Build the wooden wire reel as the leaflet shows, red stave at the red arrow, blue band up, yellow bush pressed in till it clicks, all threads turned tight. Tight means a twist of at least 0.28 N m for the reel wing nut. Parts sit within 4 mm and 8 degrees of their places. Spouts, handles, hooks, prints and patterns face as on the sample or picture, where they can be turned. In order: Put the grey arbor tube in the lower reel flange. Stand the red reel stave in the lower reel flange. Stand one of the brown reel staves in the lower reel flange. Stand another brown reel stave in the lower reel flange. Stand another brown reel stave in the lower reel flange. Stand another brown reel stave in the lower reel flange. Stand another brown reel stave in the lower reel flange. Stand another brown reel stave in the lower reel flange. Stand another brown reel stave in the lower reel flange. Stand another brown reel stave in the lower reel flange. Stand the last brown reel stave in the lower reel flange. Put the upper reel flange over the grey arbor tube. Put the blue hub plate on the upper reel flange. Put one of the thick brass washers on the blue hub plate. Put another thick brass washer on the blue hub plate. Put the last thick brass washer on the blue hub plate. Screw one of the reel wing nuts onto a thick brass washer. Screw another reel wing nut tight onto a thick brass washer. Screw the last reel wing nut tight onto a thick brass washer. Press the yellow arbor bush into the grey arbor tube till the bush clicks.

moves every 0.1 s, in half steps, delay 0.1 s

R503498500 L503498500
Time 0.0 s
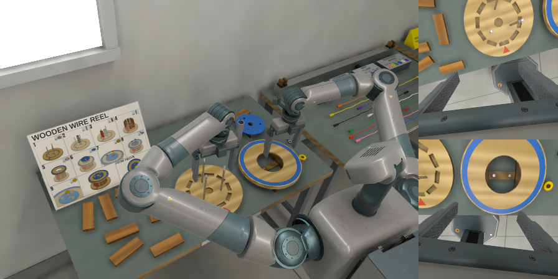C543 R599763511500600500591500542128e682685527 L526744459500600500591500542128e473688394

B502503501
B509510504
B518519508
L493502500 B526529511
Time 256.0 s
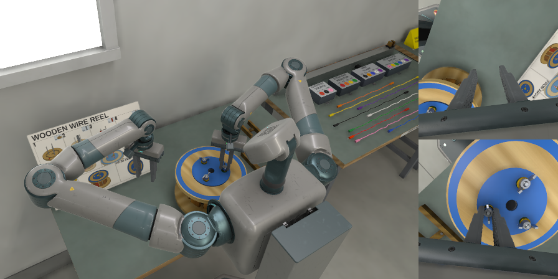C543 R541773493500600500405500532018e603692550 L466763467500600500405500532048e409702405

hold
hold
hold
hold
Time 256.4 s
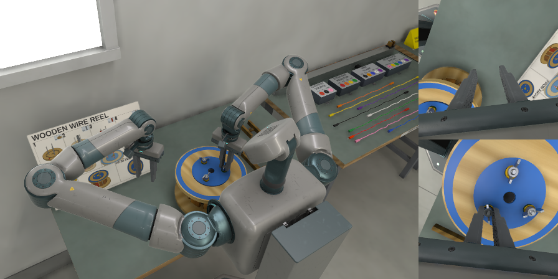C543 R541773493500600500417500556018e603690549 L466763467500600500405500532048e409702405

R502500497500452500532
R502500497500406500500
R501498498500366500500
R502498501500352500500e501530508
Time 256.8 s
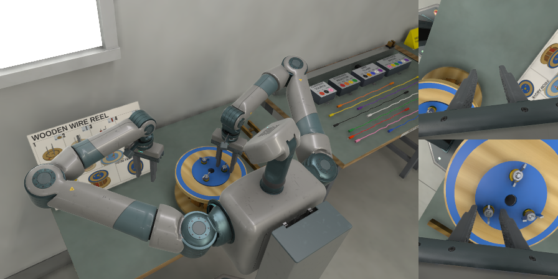C543 R541773493500600500408500539050e602691550 L466763467500600500405500532048e409702405

R502498501500348500500
R503500500500348500500
R501500498500346500500
R501500498500346500500e495532507
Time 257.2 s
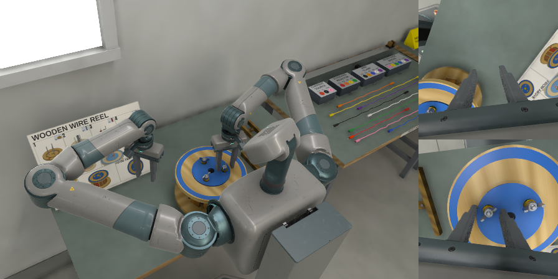C543 R541773493500600500409500459050e602696551 L466763467500600500405500532048e409702405

R501498498500346500500
R503498500500346500500
R503498500500346500500e501526506
R503500500500346500500
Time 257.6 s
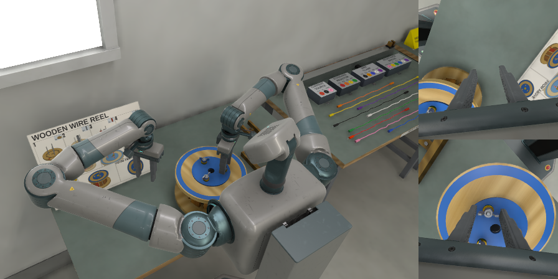C543 R541773493500600500471500404050e601701552 L466763467500600500405500532048e409702405

R503500500500346500500
R501500498500346500500e495532504
R502500497500346500500
R501498498500346500500e498526503
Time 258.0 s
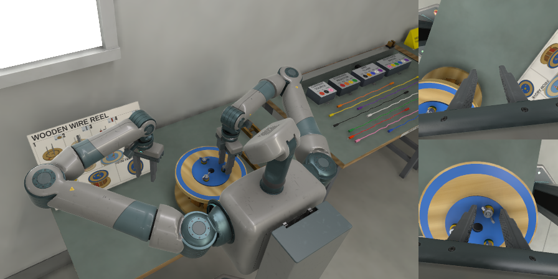C543 R542774493500600501553500415050e601705553 L466763467500600500405500532048e409702405

R504500498498348499500
R503498500500348500500
R501500498500346500500e496528502
R501500498500346500500
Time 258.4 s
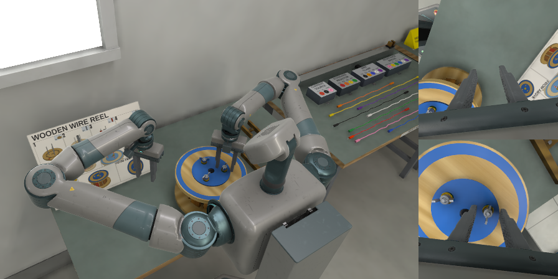C543 R541773493500600500599500483050e600709553 L466763467500600500405500532048e409702405

R501500498500346500500
R503500500501346498500e498524503
R503498500500346500500
R503498500500346500500
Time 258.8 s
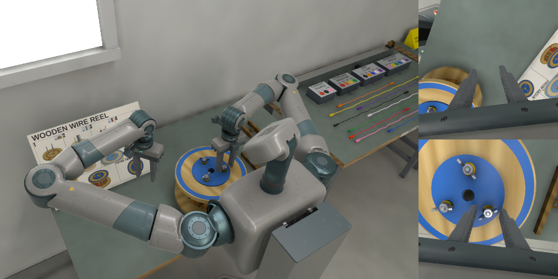C543 R541774493500600500578500563050e600714554 L466763467500600500405500532048e409702405

R502498497500346500500
R501500498500346500500e491530499
R501500498501346498500
R501500498500354500460
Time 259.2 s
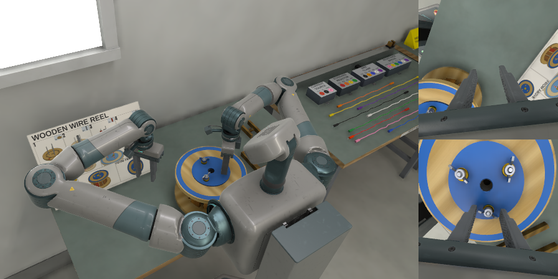C543 R541774493500600500504500600050e599718554 L466763467500600500405500532048e409702405

R501498498500394500460e496518499
R503498500500440500476
hold
hold
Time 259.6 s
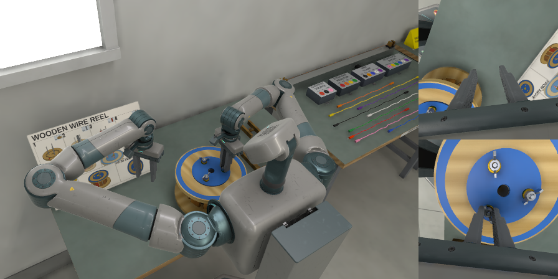C543 R541774493500600500442500582018e598721554 L466763467500600500405500532048e409702405

hold
hold
R503498500502546501500
R503498500502592501500e503486500
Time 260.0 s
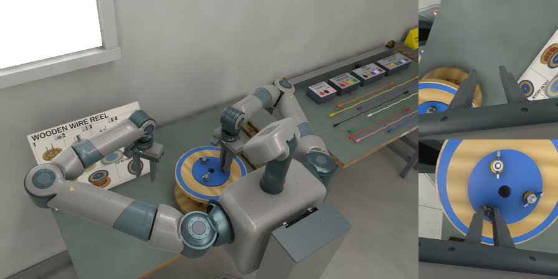C543 R541774493500600500440500580018e598721554 L466763467500600500405500532048e409702405

R503498500502630501500
R503498500502644501500e506476499
R503498500502650501500
R503498500502652501500e508468499
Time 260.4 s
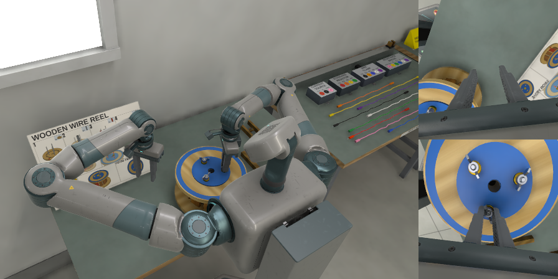C543 R541774493500600500493500600018e599719554 L466763467500600500405500532048e409701405

R503498500503652500500
R503498500503652500500
R503498500503650500500
R503498500503650500500e503476500
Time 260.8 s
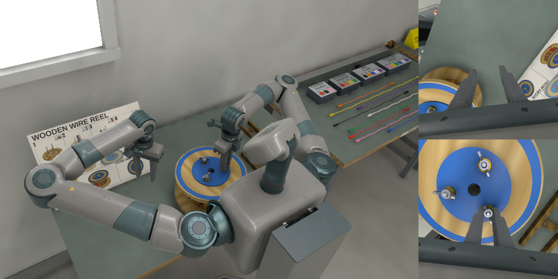C543 R541774493500600500570500572018e600714554 L466763467500600500405500532048e409702405

R503498500501652498500
R503498500501652498500e504470498
R503500500501652498500
R503500500501652498500
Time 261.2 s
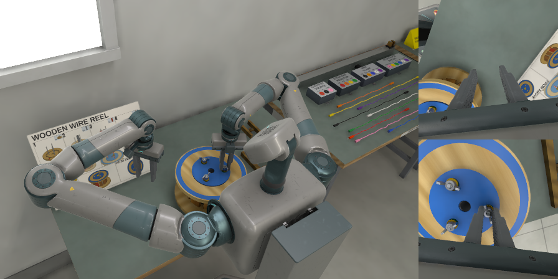C543 R541774493500600500600500497018e601711554 L466763467500600500405500532048e409702405

R503500500501652498500e504472498
R503500500501652498500
R503500500501650498500
R503500500501650498500
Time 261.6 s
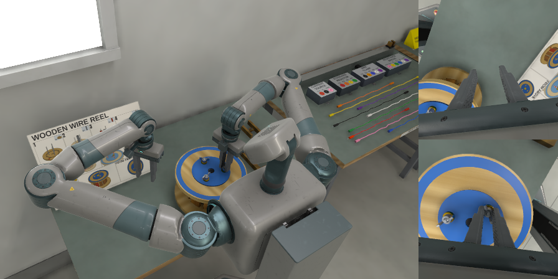C543 R541774493500600500564500423018e601706553 L466763467500600500405500532048e409702405

R503500500500650500500e503472495
R503500500500652500500
R504500498500652500500
R504500498500652500500
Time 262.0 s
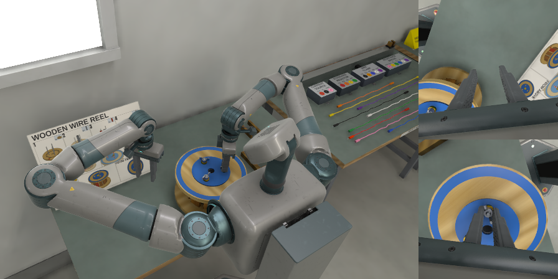C543 R541774493500600500487500401018e601702552 L466763467500600500405500532048e409702405

R504500498500652500500e503474495
R504500498500652500500
R504500498500652500500
R504500498500650500500
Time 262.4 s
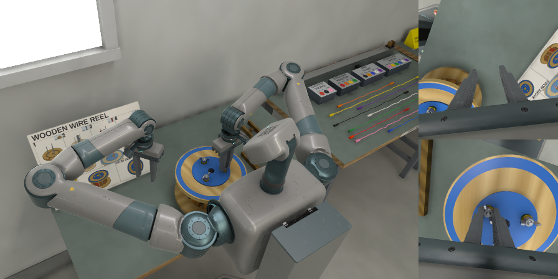C543 R541774493500600501417500444018e602697551 L465763467500600500405500532048e409702405

R504500498500650500500e502474494
R504500498500644500500
R504500498500606500500
hold
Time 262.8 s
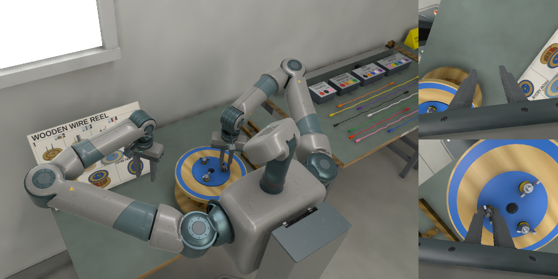C543 R541774493500600500403500523018e602693550 L466763467500600500405500532048e409702405

R503498500500524500500
hold
hold
hold
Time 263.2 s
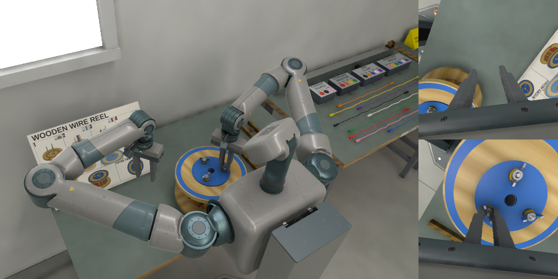C543 R541774493500600500412500547018e602692550 L466763467500600500405500532048e409702405

R503498500500452500532
R503498500500406500500e501520506
R502500497500366500500
R501500498500352500500
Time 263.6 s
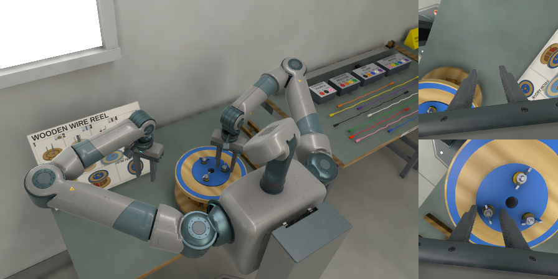C543 R542774493501600500404500529050e602693550 L466763467500600500405500532048e409702405

R501498498500348500500e500528507
R501498498500348500500
R503498500500346500500
R503498500500346500500e498532506
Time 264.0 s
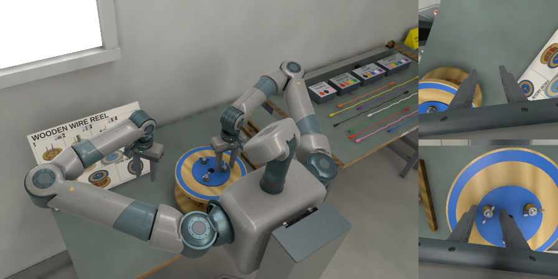C543 R541774493500600500413501450050e602697551 L466763467500600500405500532048e409702405

R503498500500346500500
R501498498500346500500e503524507
R502500497498346499500
R502500497498346499500
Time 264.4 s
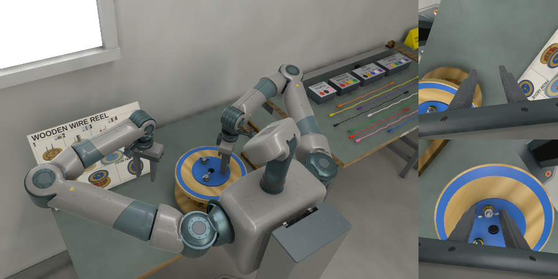C543 R541774493500600501481501402050e601702552 L466763467500600500405500532048e409702405

R501498498498346499500e498532506
R503498500500346500500
R503498500500346500500e499526504
R504500498500346500500
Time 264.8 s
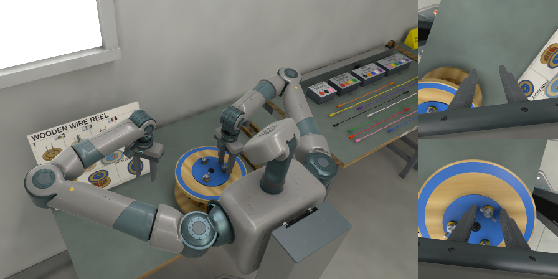C543 R541774493500600500561500421050e601706553 L466763467500600500405500532048e409702405

R501498498500346500500
R501498498500346500500e496528502
R501498498500346500500
R501498498500346500500e496526502
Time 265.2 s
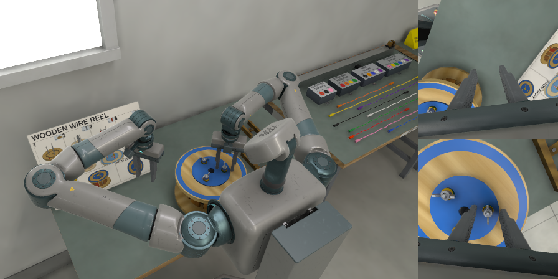C543 R541774493500600500600500494050e600711553 L466763467500600500405500532048e409702405

R503500500500346500500
R503500500500346500500e496526499
R503500500500346500500
R501498498501346498500
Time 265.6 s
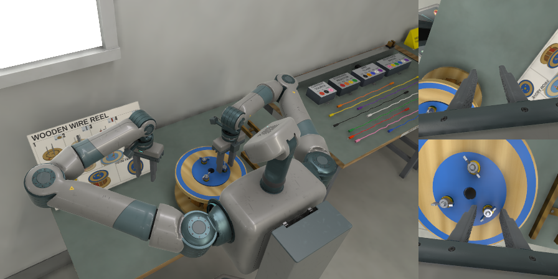C543 R541774493500600500570500571050e600715554 L466763467500600500405500532048e409701405

R501496498500346500500e496520499
R501498498500346500500
R503498500500346500500
R503498500500354500460
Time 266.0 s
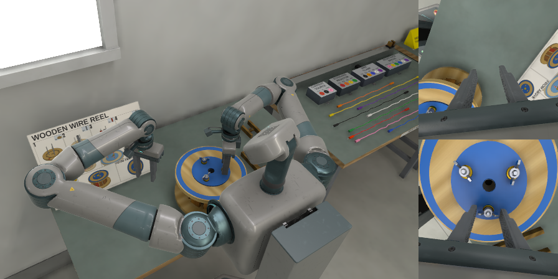C543 R541774493500600500493500600050e599718554 L466763467500600500405500532048e409702405

R503498500500394500460
R503500500500440500469e497508500
hold
hold
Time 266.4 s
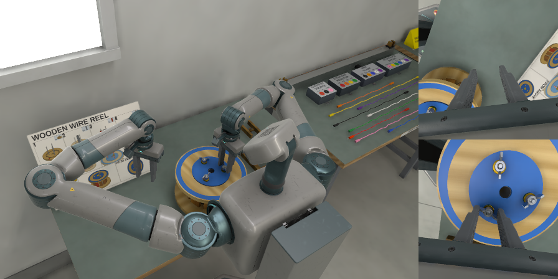C543 R541774493500600500434500575038e598722554 L465763467500600500405500532048e409702405

hold
hold
hold
R501500498500546500500
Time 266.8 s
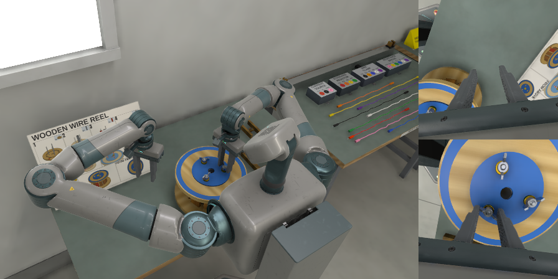C543 R541774493500600500432500573037e598721554 L466763467500600500405500532048e409702405

R501500498502590501500
R501500498502628501500e506484502
R501500498502642501500
R503500500502646501500e506478499
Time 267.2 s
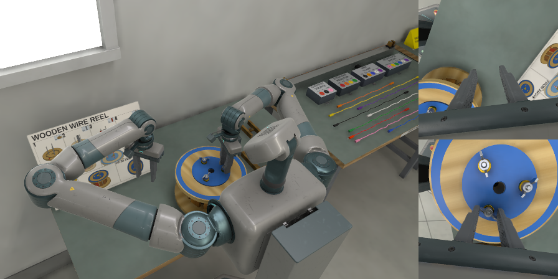C543 R541774493500600500472500596037e598720554 L466763467500600500405500532048e409702405

R503500500500648500500
R503500500501648498500e507472500
R503500500501648498500
R503500500501648498500
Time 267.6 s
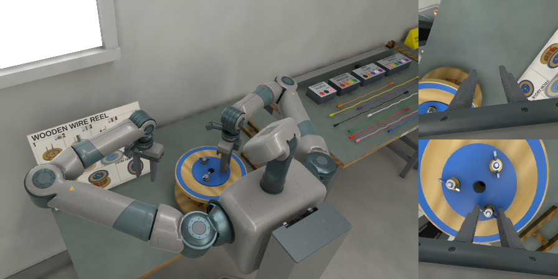C543 R541774493500600500551500586037e599716554 L466763467500600500405500532048e409702405

R503502500501648498500
R503502500501648498500e503478500
R503502500501648498500
R503502500501650498500
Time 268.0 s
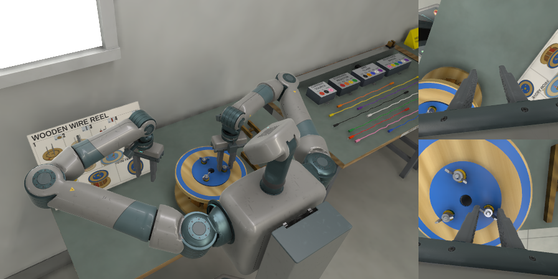C543 R541774493500600500598500522037e600712554 L466763467500600500405500532048e409702405

R503502500500650500500e505474496
R503502500500648500500
R503502500500648500500
R503502500500648500500
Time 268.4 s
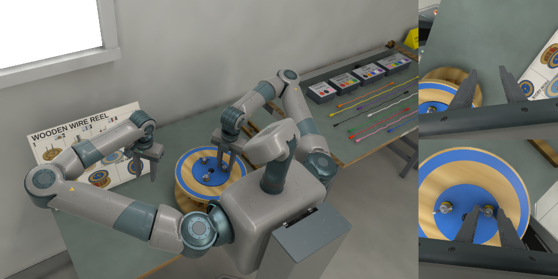C543 R541774493500600500582500443037e600708553 L466763467500600500405500532048e409702405

R503502500500648500500e504480498
R503502500500648500500
R504502498500648500500
R504502498500648500500e505476496
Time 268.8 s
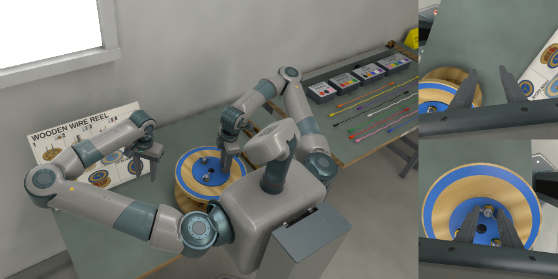C543 R541774493500600500515500401037e601704553 L466763467500600500405500532048e409702405

R504502498500650500500
R504502498500650500500
R504502498500648500500
R504502498500648500500e503472492
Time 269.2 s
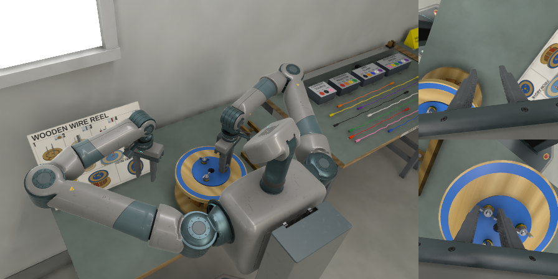C543 R541774493500600500438500422037e602700552 L466763467500600500405500532048e409702405

R504502498500648500500
R504502498500648500500
R504502498500642500500
R504502498501616498500
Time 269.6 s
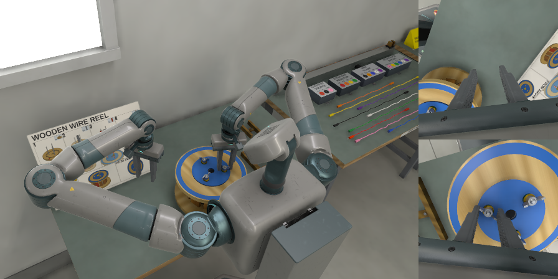C543 R541774493500600500400500492037e602695551 L466763467500600500405500532048e409702405

R504502498501582498500
R504502498501548498500
hold
R502502497500508500500
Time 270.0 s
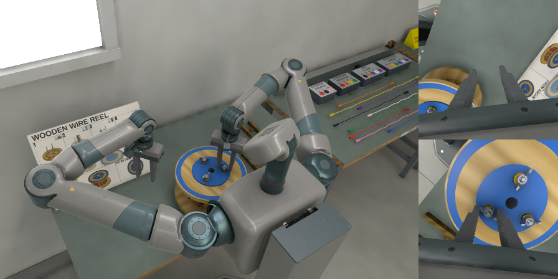C543 R541774493500600500407500537037e602693550 L466763467500600500405500532048e409702405

hold
hold
hold
R503498500500500500500
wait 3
R503498500500500500513
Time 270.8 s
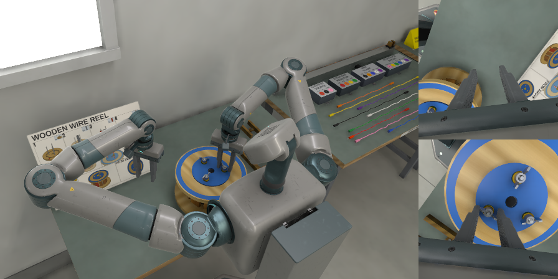C543 R541774493500600500408500539037e602693550 L466763467500600500405500532048e409702405

hold
hold
hold
R501500498500482500500
R502500497500440500500
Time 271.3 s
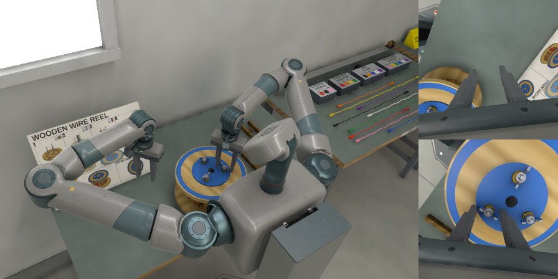C543 R542774493501600500408500539050e602693550 L466763467500600500405500532048e409702405

R502502497500398500500
R502502497500368500500e499530509
R501500498500354500500
R501500498500348500500
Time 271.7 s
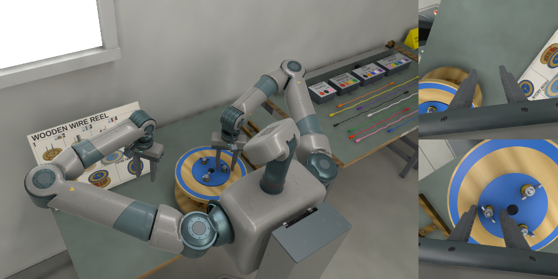C543 R542774493501600500400501496050e602696551 L466763467500600500405500532048e409702405

R503498500500346500500e501526506
R501500498500346500500
R503498500500346500500
R501498498498346499500
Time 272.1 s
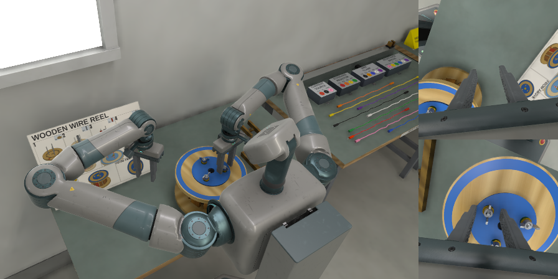C543 R541774493500600501436501423050e601700552 L466763467500600500405500532048e409702405

R503498500498346499500e501528506
R503500500498346499500
R504500498500346500500
R502500497500346500500e498530506
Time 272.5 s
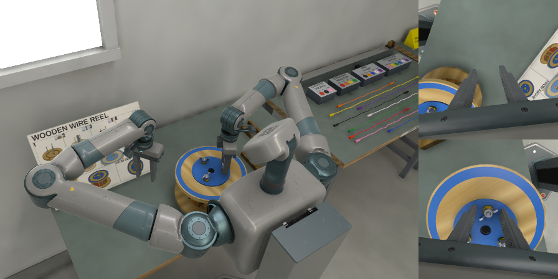C543 R541774493501600500516500401050e601704553 L466763467500600500405500532048e409702405

R501498498500346500500
R501498498500346500500
R501498498500346500500e502524504
R501500498498346499500
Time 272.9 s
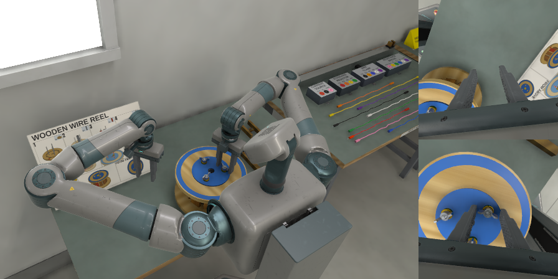C543 R541774493500600501585500447050e600709553 L466763467500600500405500532048e409702405

R503500500500346500500
R503498500500346500500e497524500
R504500498500346500500
R503498500500346500500
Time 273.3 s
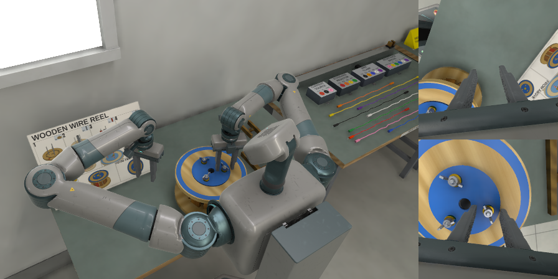C543 R541774493500600500596500529050e600713554 L466763467500600500405500532048e409702405

R501500498500360500460
R501498498500404500460
R501498498501448498460
hold
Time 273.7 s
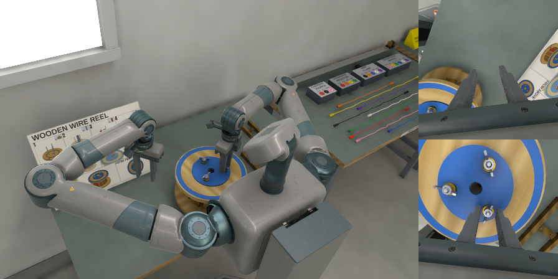C543 R541774493500600500549500587018e599717554 L466763467500600500405500532048e409702405

hold
hold
hold
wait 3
R503500500500544500500e507488500
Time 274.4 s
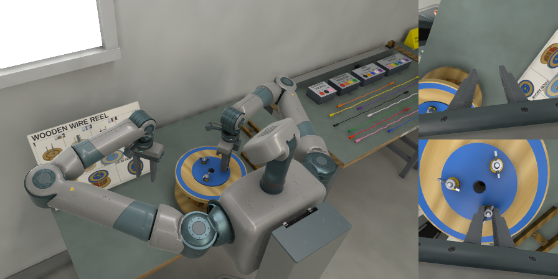C543 R541774493500600500541500591018e599717554 L466763467500600500405500532048e409702405

R503500500500588500500
R503500500502624501500
R503500500502638501500
R503500500502642501500e504478498
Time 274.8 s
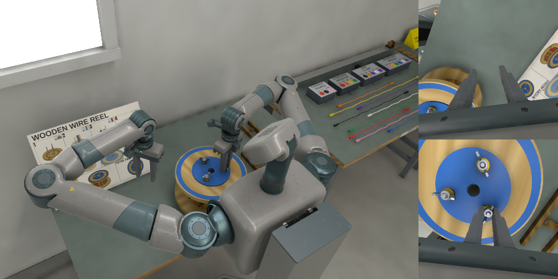C543 R541774493500600500570500571018e600715554 L466763467500600500405500532048e409702405

R503500500500644500500
R503500500500646500500
R503500500500642500500e504480498
R503500500500618500500
